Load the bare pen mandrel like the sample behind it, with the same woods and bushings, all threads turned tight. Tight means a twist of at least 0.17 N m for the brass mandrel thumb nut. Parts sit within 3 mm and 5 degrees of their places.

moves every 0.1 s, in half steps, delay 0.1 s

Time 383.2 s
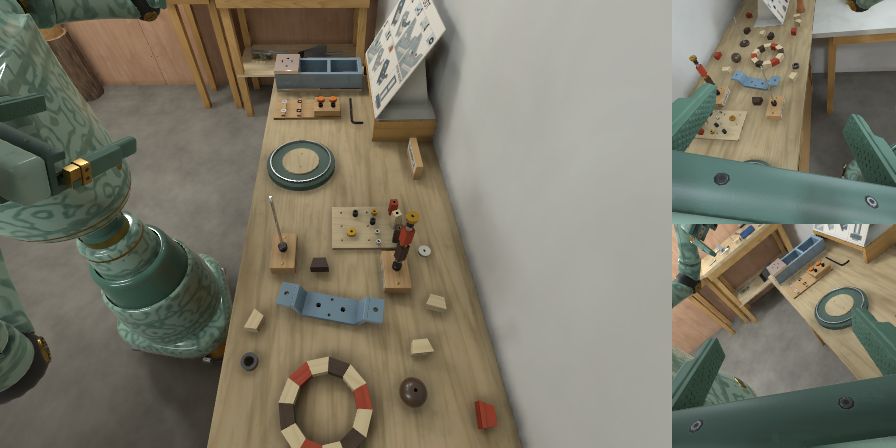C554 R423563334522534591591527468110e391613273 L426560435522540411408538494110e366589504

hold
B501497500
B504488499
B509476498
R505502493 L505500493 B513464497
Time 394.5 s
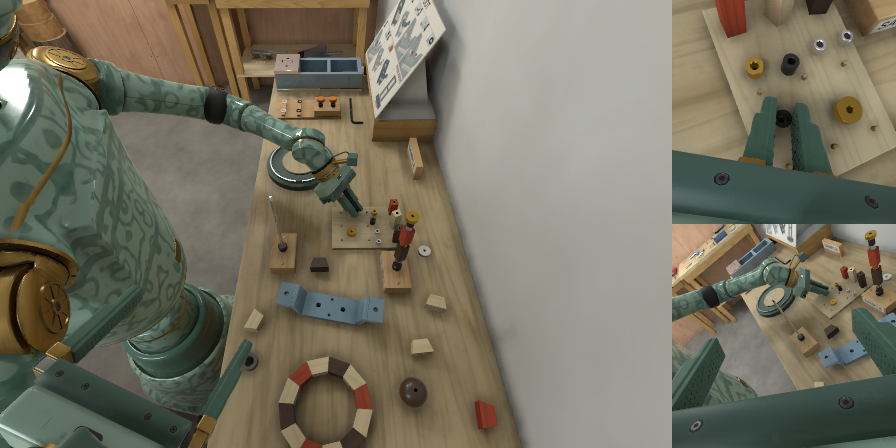C554 R464580279525534590589527465110e426629217 L516669383557574465449500414014e421625438

L489406495
L483394493
L478392490
L474394489
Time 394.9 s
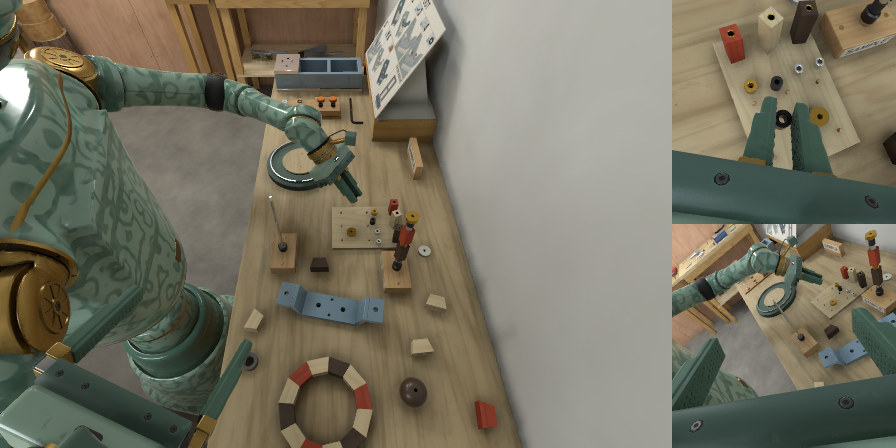C554 R464580279525534590589527465110e426629217 L514651382558574465449500414014e423617442

L471394486
L465396485
L458402481499504502500
L444408477499508502500
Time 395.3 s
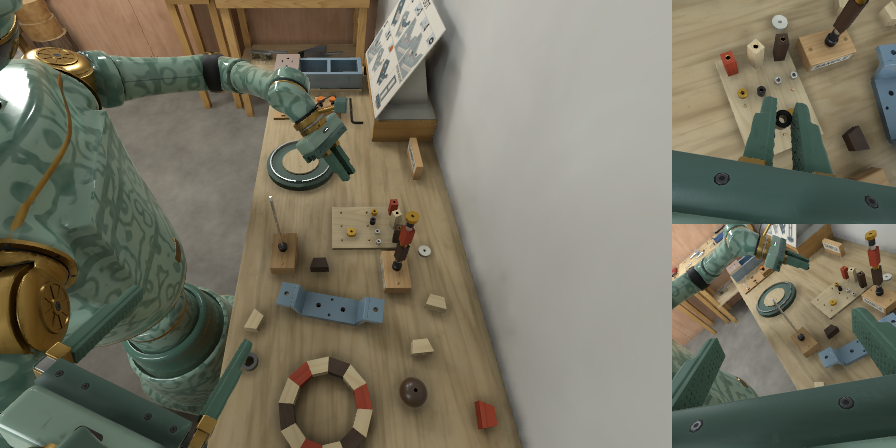C554 R464580279525534591589527465110e426629217 L508629379558574465449500414014e425606446

L430418475500510500500
L414438471500516500500
L403458468499520502500
L397480469499522502500
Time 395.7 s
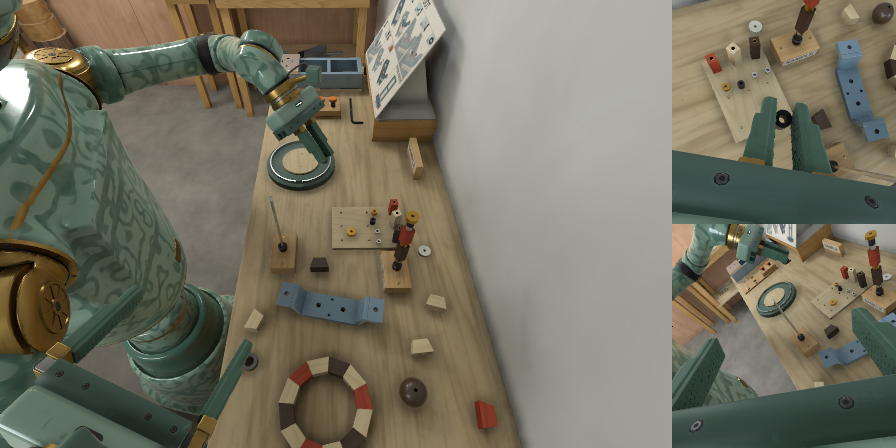C554 R464580279525534591589527465110e426629217 L494612374555574461443500418014e423598450

L393496468499524502500
L395506460499526502500
L404510456499526502500
L439512455499522502500
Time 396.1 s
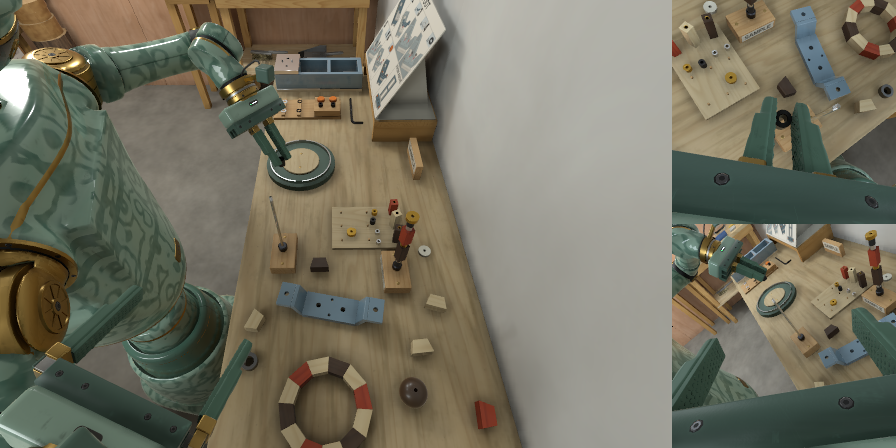C554 R464580279525534591589527465110e426629217 L472610367548574453430500429014e419597454

L478512457500514500500
L499508473500508500500
L501502490
hold
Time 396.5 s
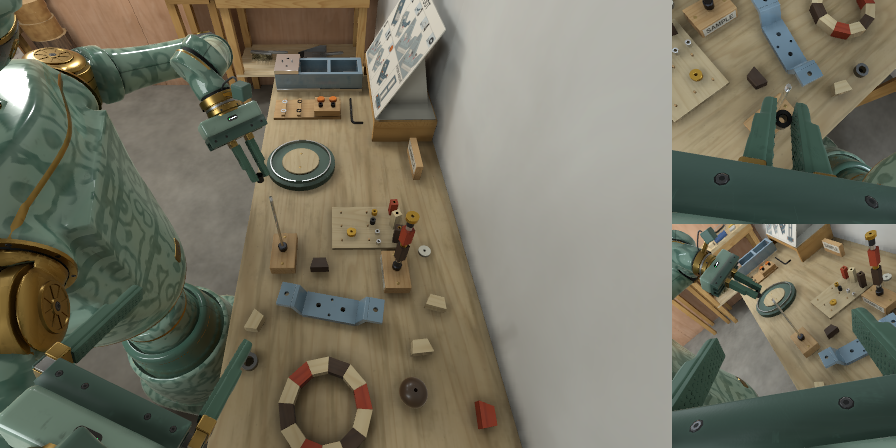C554 R464581279526534590589527465110e426629217 L465613359542574449423500437014e421599452

hold
L510500484
L521502468
L525504461
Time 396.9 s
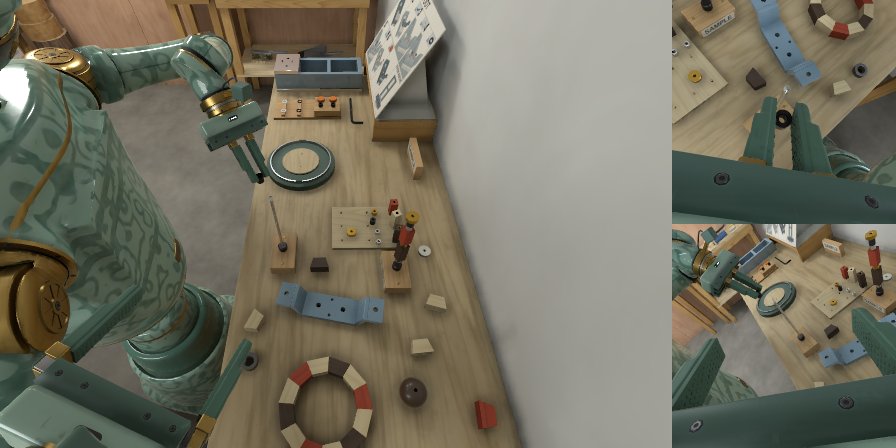C554 R464580279526534590589527465110e426629217 L465613358542574448422500437014e422599451

L523508467
L513510481
L504514493
L500514500
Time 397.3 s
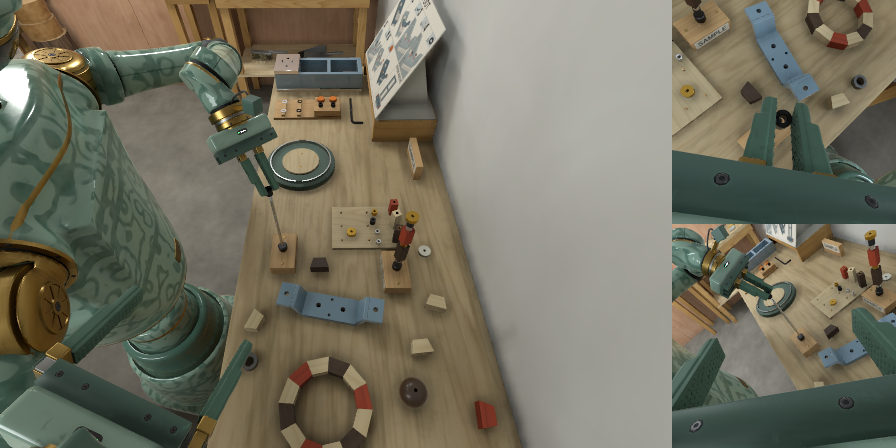C554 R464580279526534590589527464110e426629217 L470614351542574448422500437014e428599445

L498518501
L498536499
L498554499
L498570499
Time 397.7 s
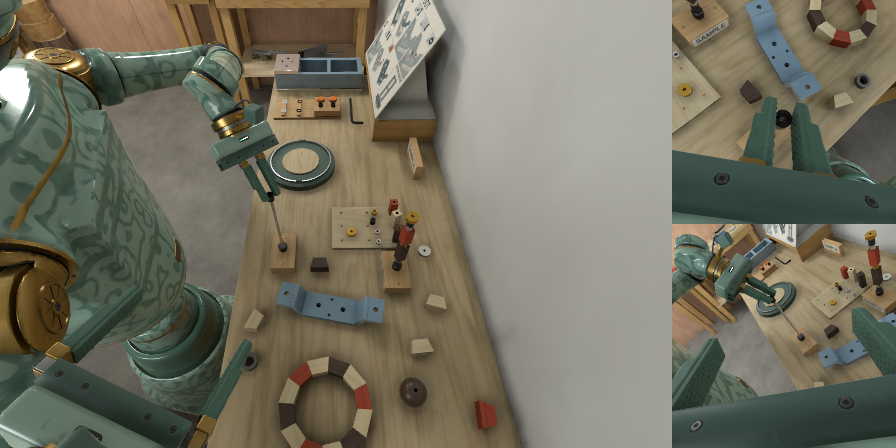C554 R464580279526534590589527465110e426629217 L470619351542574448422500437014e427602445

L496576499
L496580499
L496580499
L496580501
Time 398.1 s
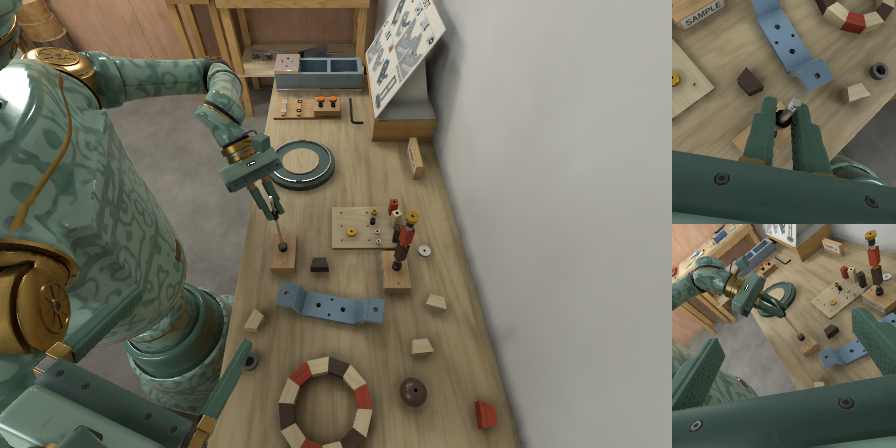C554 R464580279525534590589527465110e426629217 L470635351543574448423500437014e423612446

L496580501
L496578499
L494572498
L494554498
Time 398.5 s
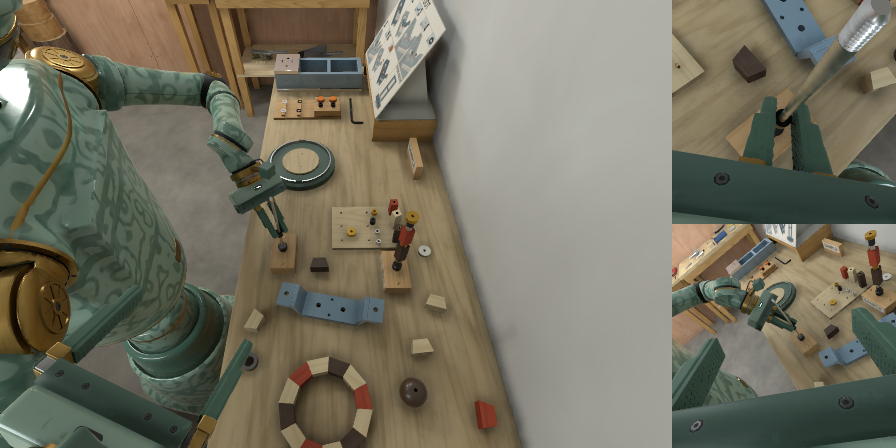C554 R464580279526534590589527465110e426629217 L471651351543574448423501437014e417621445

L494536498
L495516497
L495506497
hold
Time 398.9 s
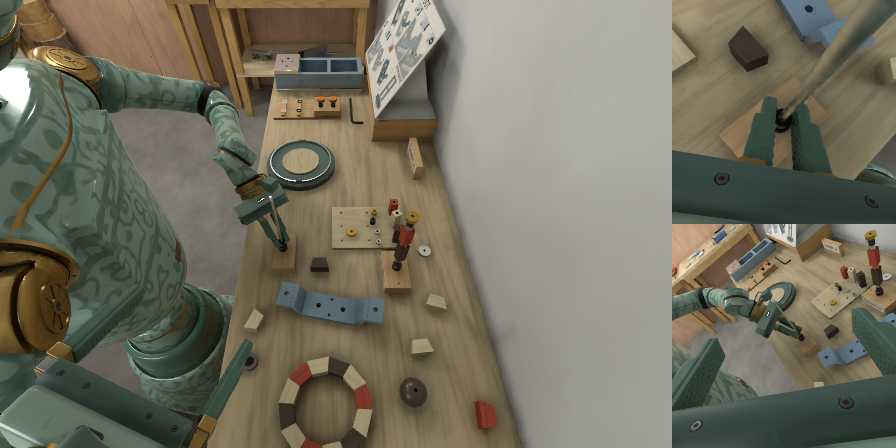C554 R464580279525534590589527465110e426629217 L471659352543574449423501436014e415625444

hold
L494498498498502501510
hold
hold
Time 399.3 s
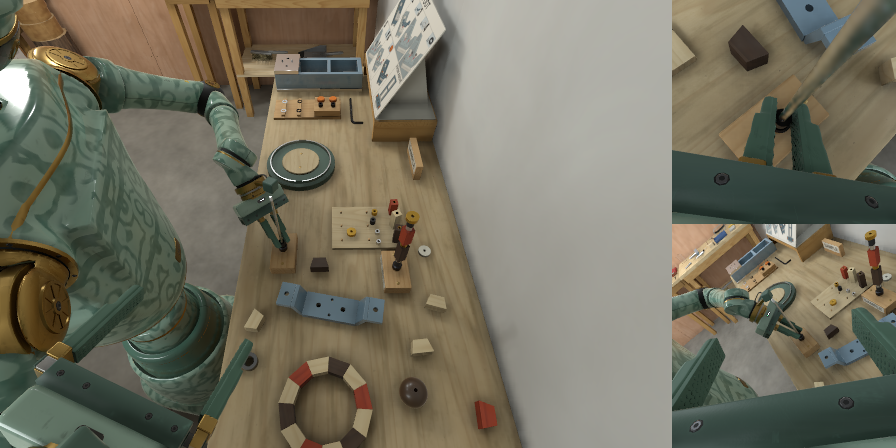C554 R464581279525534590589527465110e426629217 L471660352543574448423501437014e414626445

L500498500
L502496501
L500476500
L500452500
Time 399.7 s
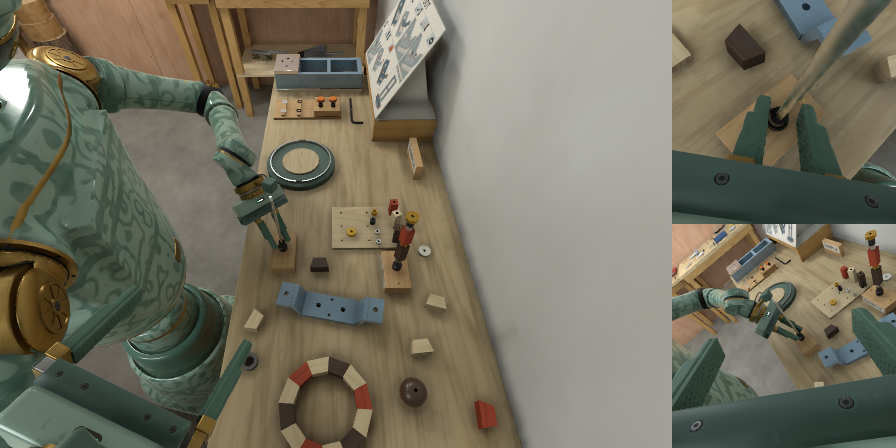C554 R464580279526534590589527465110e426629217 L470660351542574448422500437024e414626445

L499424502
L499406504
L494398509
L491394512
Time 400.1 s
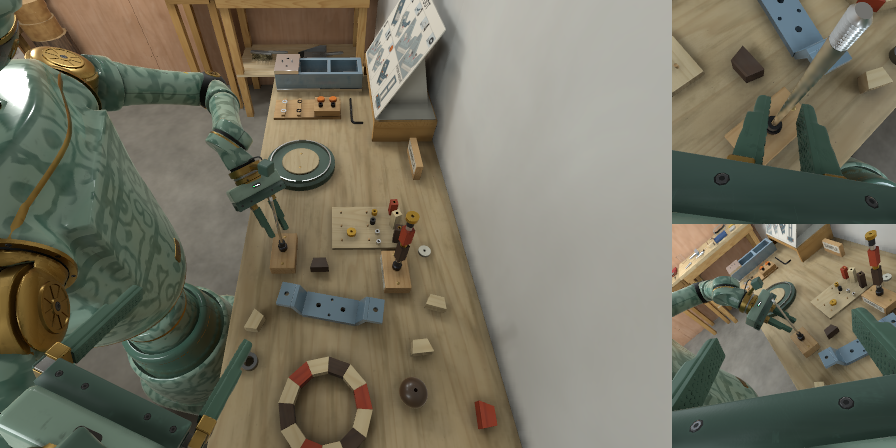C554 R464580279526534590589527465110e426629217 L470645352542574447422500437024e418619446

L488392515
L489392518502498501500
L501396519
L523404516
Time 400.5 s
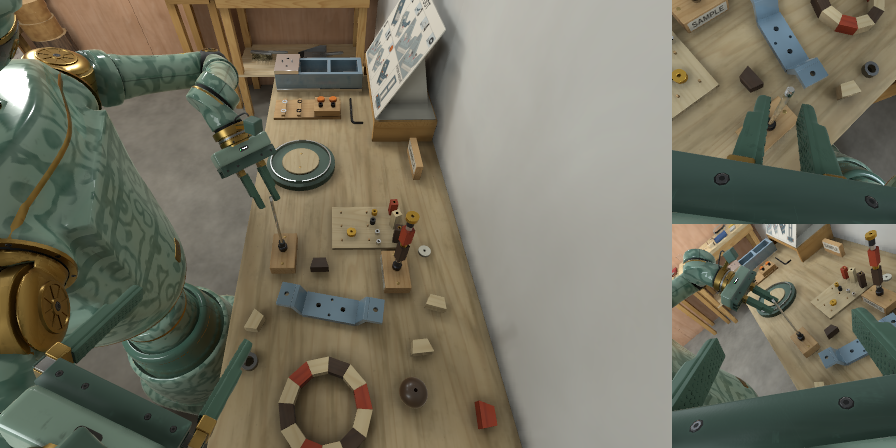C554 R464580279525534590589527465110e426629217 L467623355543574448423500437024e423605449

L561434512500498500500
L593470508500494500500
L608494506500494500500
L612504505500494500500
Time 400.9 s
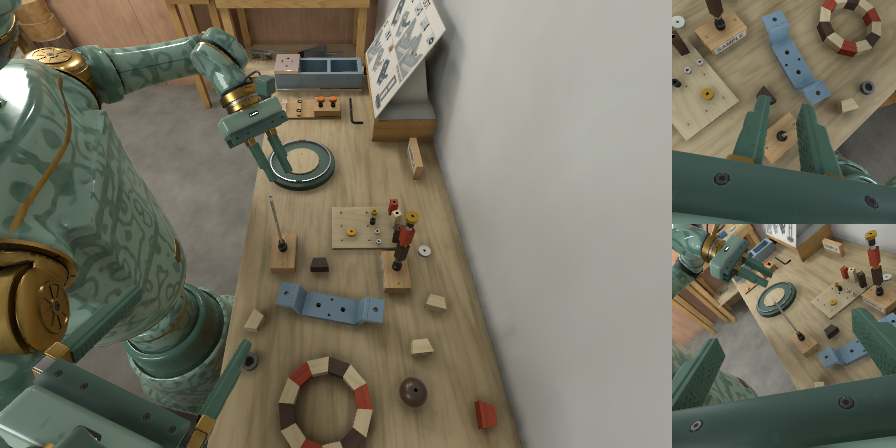C554 R464580279526534590589527464110e426629217 L478609357543574449424500435024e427596447

L612516505501494498500
L610526506499494498500
L604542507501492498500
L595558508501492498500
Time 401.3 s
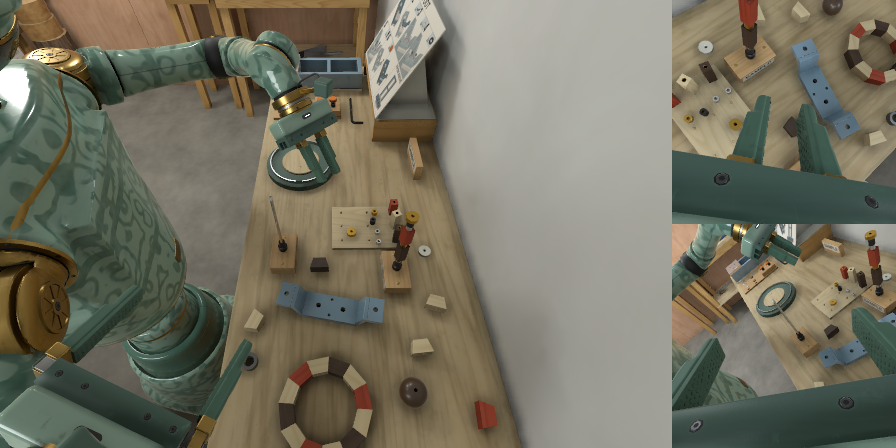C554 R464580279526534590589527464110e426629217 L501611358544574450426499433024e434596439

L581574507501494498500
L568590508501494498500
L554600508
L545606510501494498500
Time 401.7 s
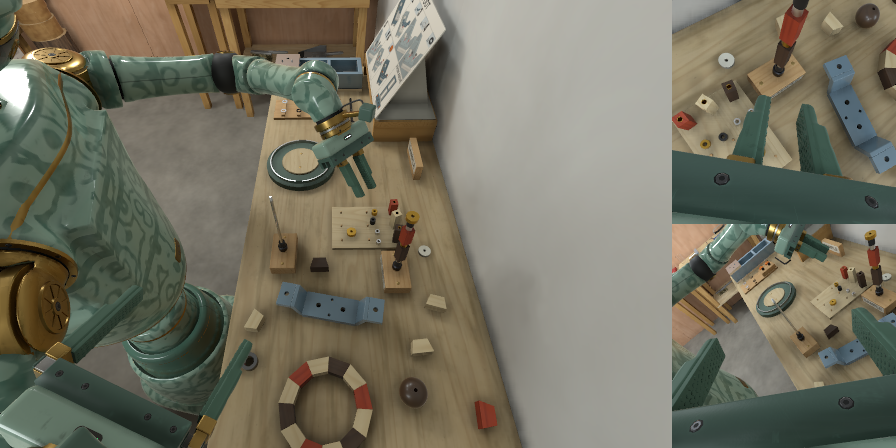C554 R464580279526534590589527464110e426629217 L518625360546574452429499430024e438601430

L537606508
L530604506501496498500e495556465
L517586505
L506566502502496499500
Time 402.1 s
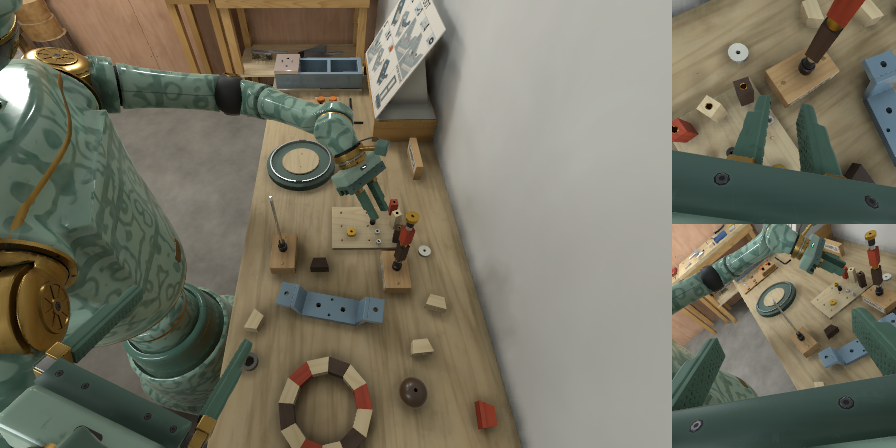C554 R464580279526534590589527464110e426629217 L527645361548574453431499428024e438611424

L500534500
hold
L499502502
hold
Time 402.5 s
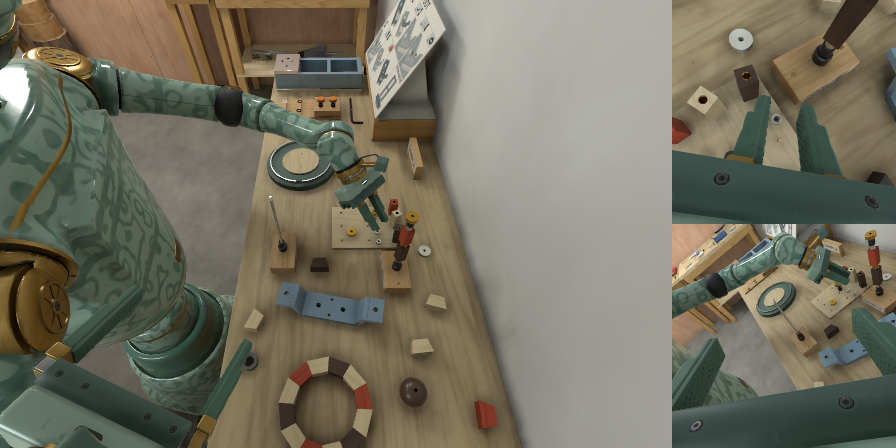C554 R464580279526534590589527465110e426629217 L528654361549574454432500427024e437615421

L500504500
L503520497
L506540493
L509558490
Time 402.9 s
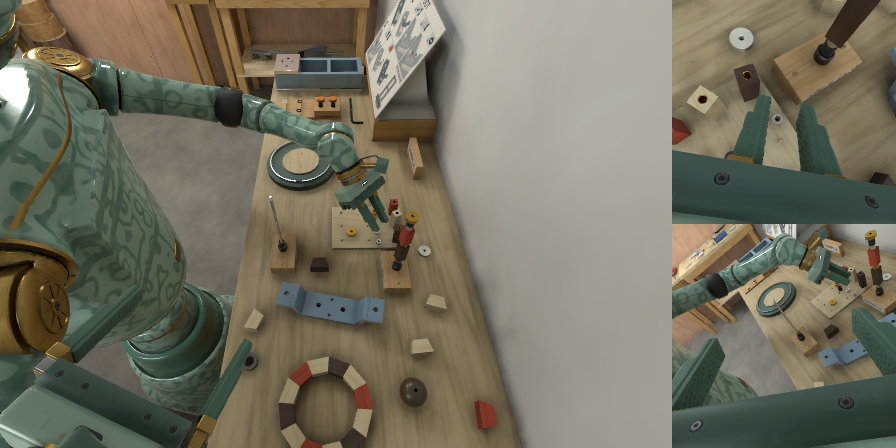C554 R464580279526534590589527465110e426629217 L528656361549574455432500427024e437616421

L507564489
L503554495
L501540498
L500520500
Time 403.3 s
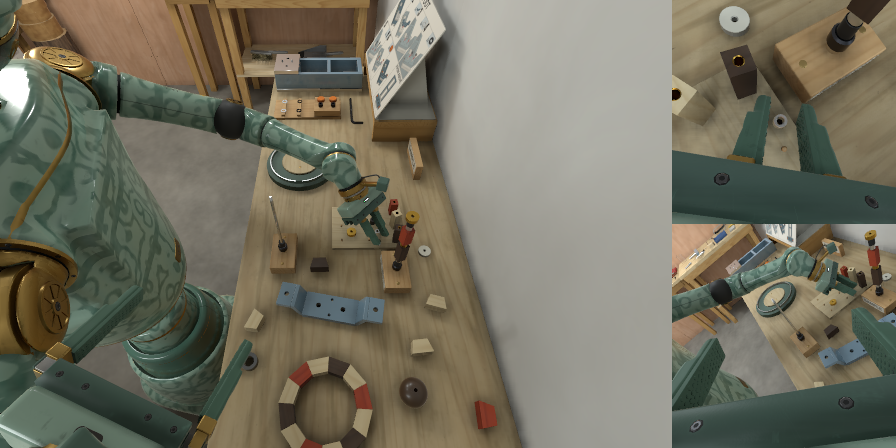C554 R464581279526534590589527464110e426629217 L530668359549575455432500427024e437621415

hold
hold
hold
L499498502500500500495
hold
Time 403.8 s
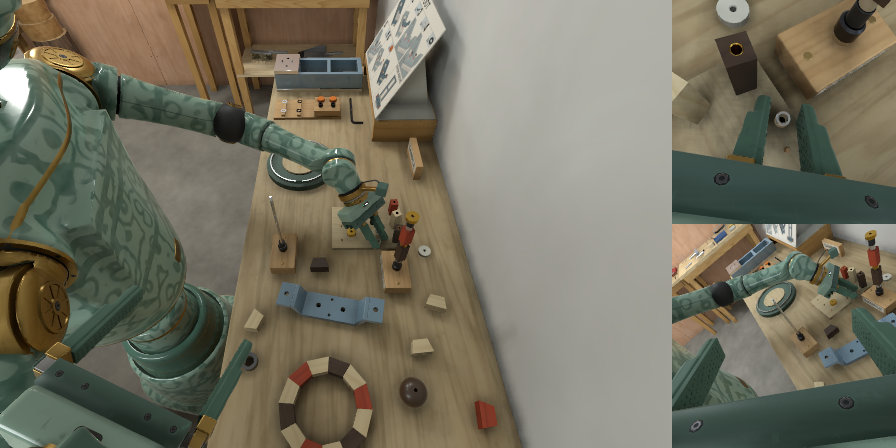C554 R464580279526534590589527465110e426629217 L530671359549574455432500426024e437622413

hold
L498500499500500500495
hold
L498500499500500500495
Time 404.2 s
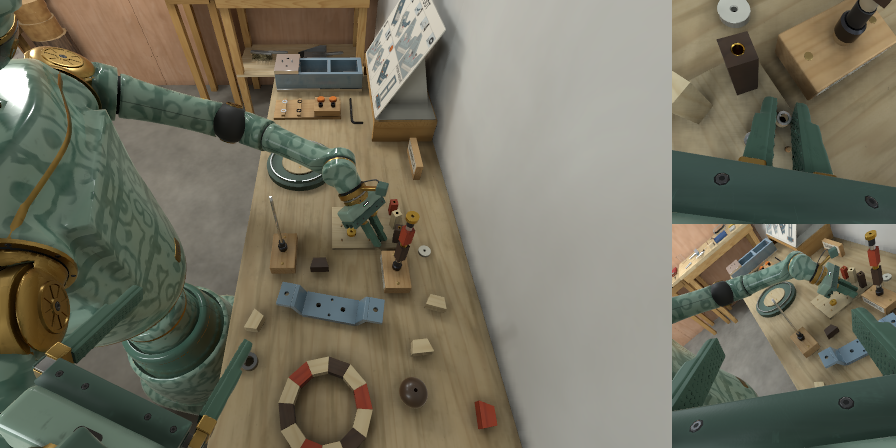C554 R464580279526534590589527465110e426629217 L530671359549574455432500427014e437622414

hold
hold
L500486500
L500464500500500500497
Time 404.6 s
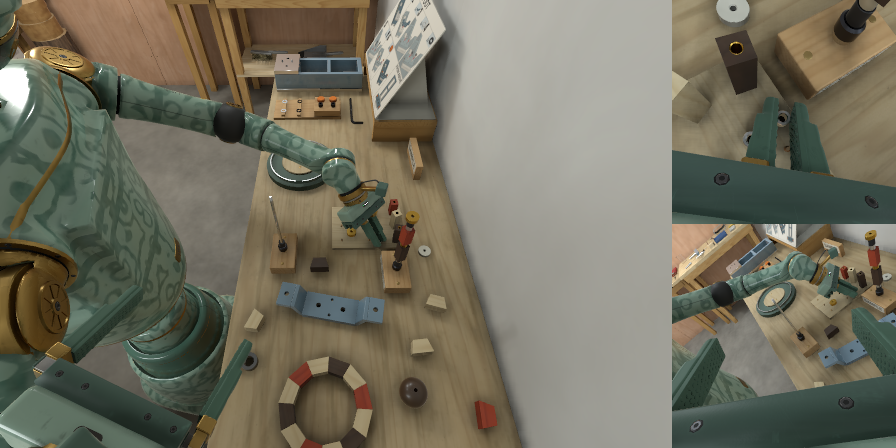C554 R464580279526534590589527465110e426629217 L530671359549574455432500426012e437622414

L496434501500502500504
L488406499
L480392499
L472388497498502499500
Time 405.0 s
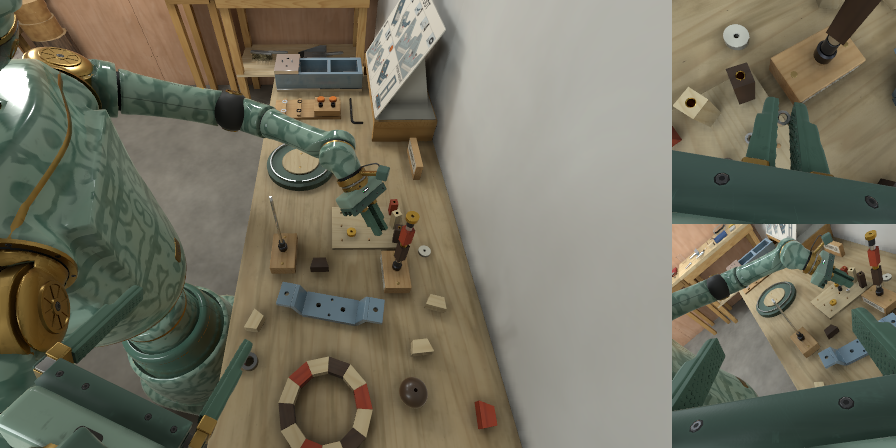C554 R464580279525534590589527465110e426629217 L528656359549574454432500427011e438617419

L468388498498504499500
L463388499500506500500e502454533
L455390498
L445396498499504502500
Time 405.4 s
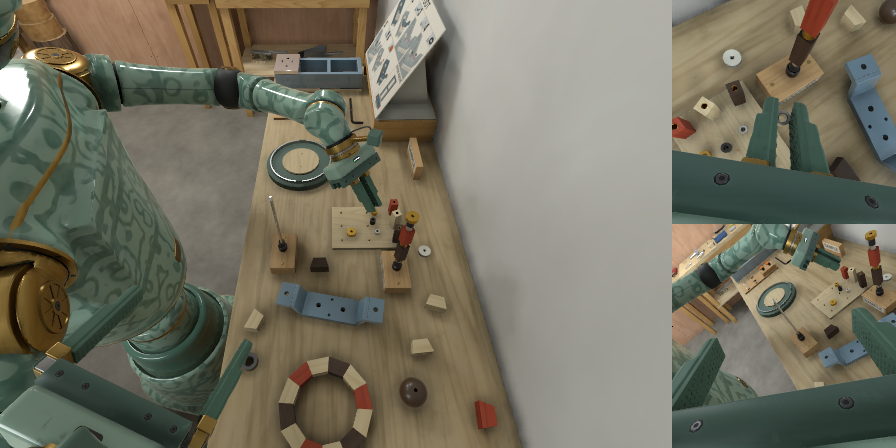C554 R464580279525534591589527465110e426629217 L521633359548574453430501429011e438607427

L432406501499506502500
L419418501499506502500
L404436504499506502500
L392456503499506502500
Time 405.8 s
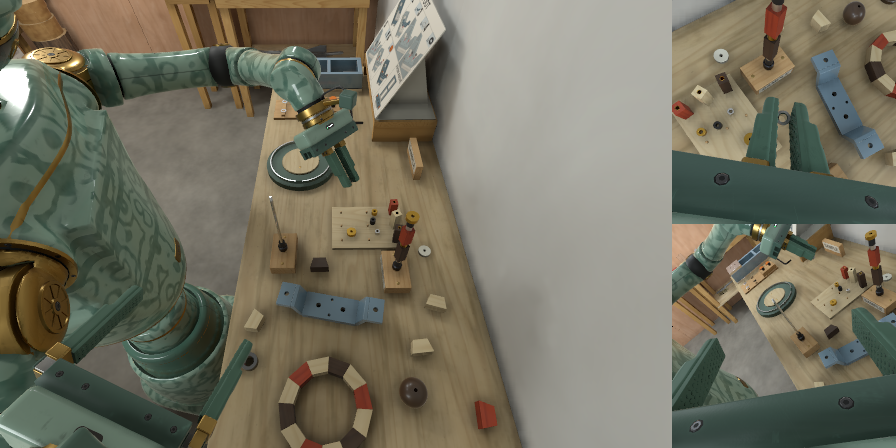C554 R464580279525534591589527465110e426629217 L506614359547574452428500431011e435598436

L385476505499508502500
L383492506499508502500
L383502504498506501500
L382508500499506502500
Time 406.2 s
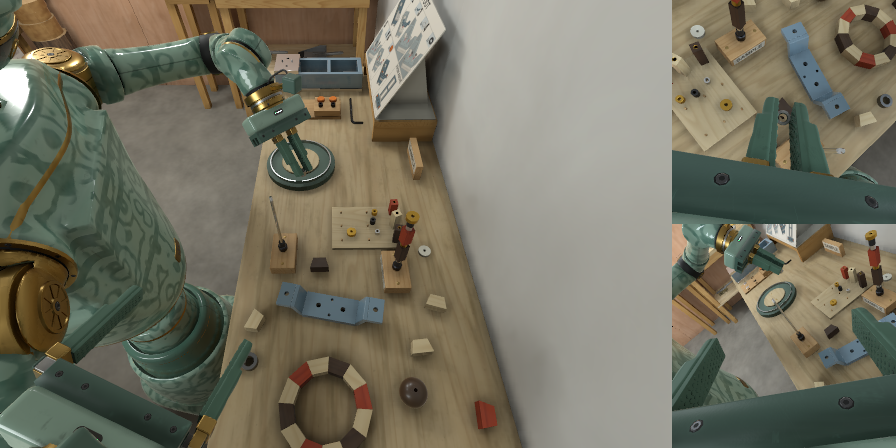C554 R464580279525534591589527465110e426629217 L483610361545574450425500434011e428596446

L406510490499506502500
L444512477499506502500
L478512474
hold
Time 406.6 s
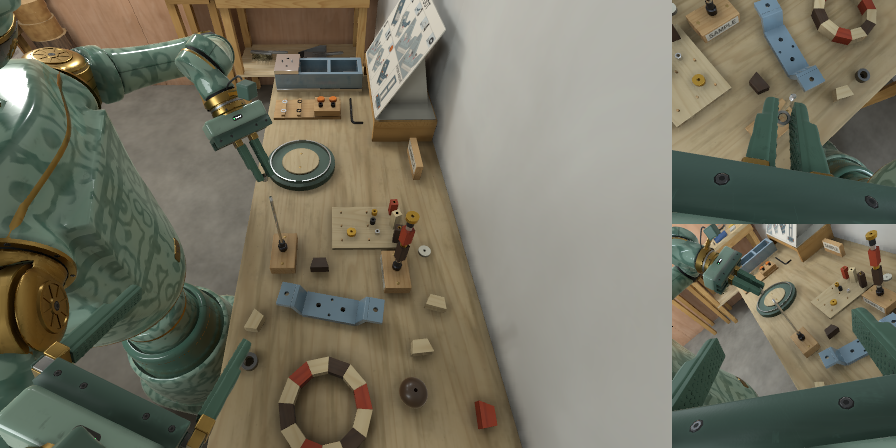C554 R464580279525534590589527465110e426629217 L467612358543574448423500436011e422598451

hold
L498498499
hold
L504500491
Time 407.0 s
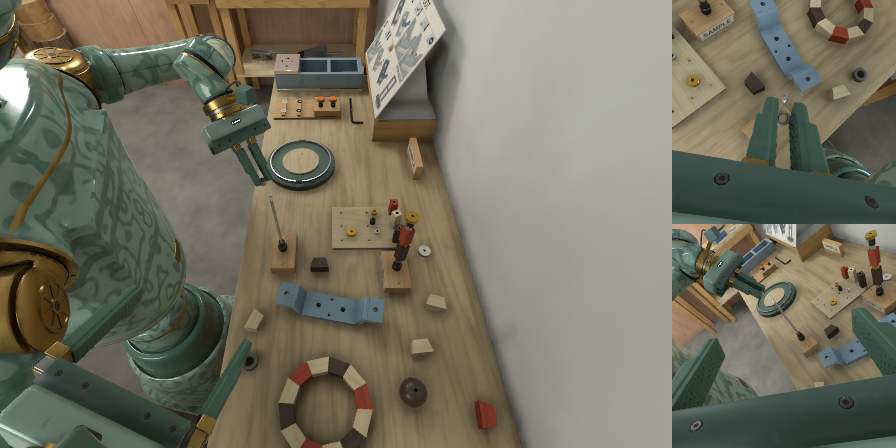C554 R464580279526534590589527465110e426629217 L466613357542574448423500437011e423599450

L514504477
L518508472
L514512477
L507514487
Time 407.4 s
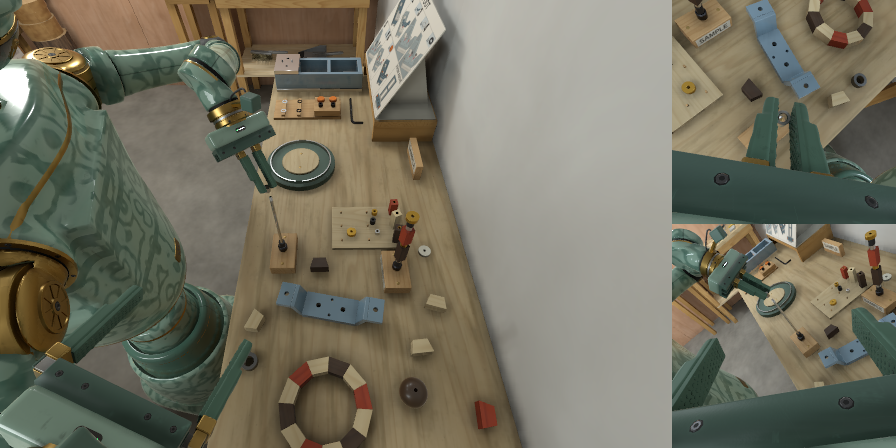C554 R464580279526534590589527464110e426629217 L469614352542574448423499437011e427599447

L501516496
L498520499
L498526499
L498542499
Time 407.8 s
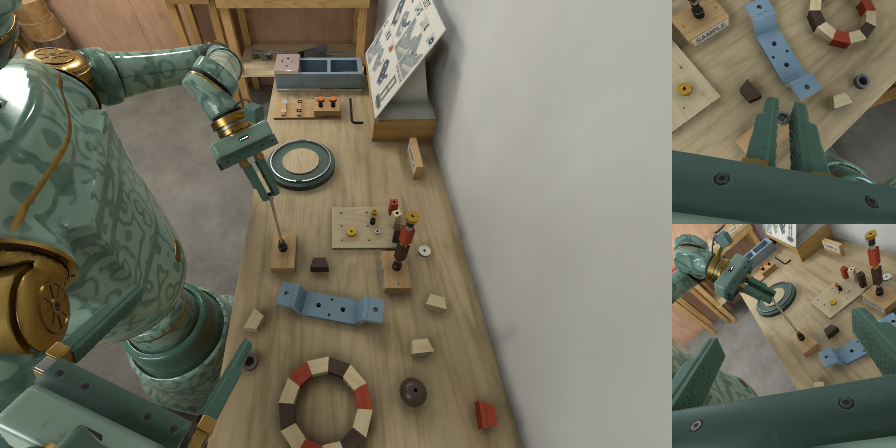C554 R464580279526534590589527465110e426629217 L470618351542574448423500436011e427601446

L498560499
L496574499
L496580499500502500500
L496580499
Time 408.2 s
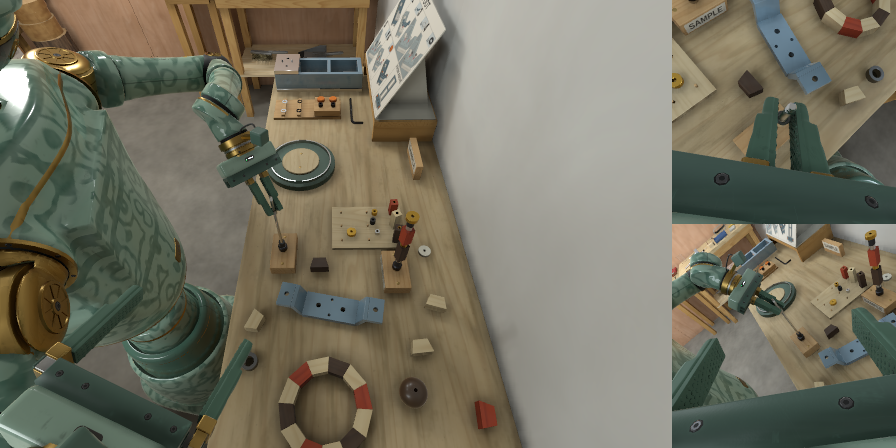C554 R464580279525534590589527465110e426629217 L470631351543574448423500436012e424608446

L496580501
L496580499
L496578499
L494566498
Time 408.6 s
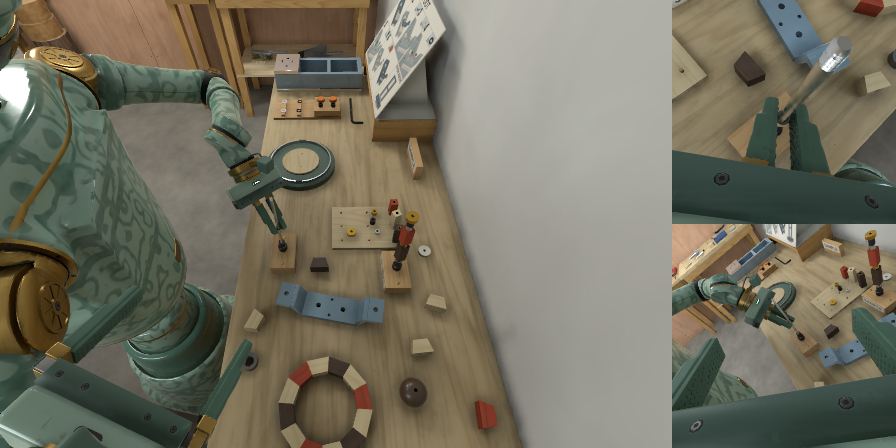C554 R464580279526534590589527465110e426629217 L470648351543574448423500437012e419618446

L494544498
L494524498
L494512498
hold
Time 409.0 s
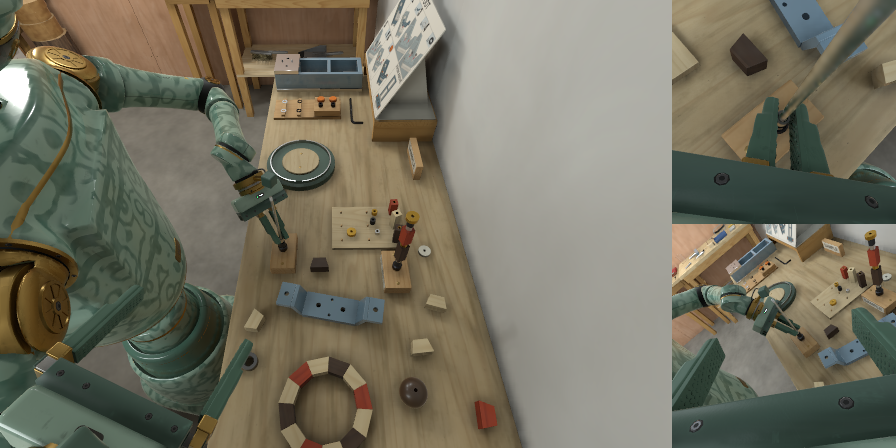C554 R464580279525534590589527465110e426629217 L470656352543574448423501437011e415624445

hold
hold
L494498498499500502513
hold
hold
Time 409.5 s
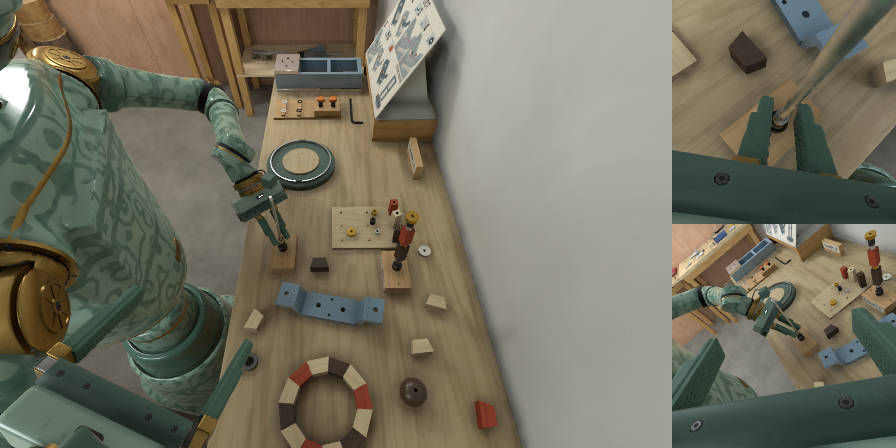C554 R464580279525534590589527465110e426629217 L470657351543574448423500437024e415624445

hold
L502486501
L502462501
L499434502
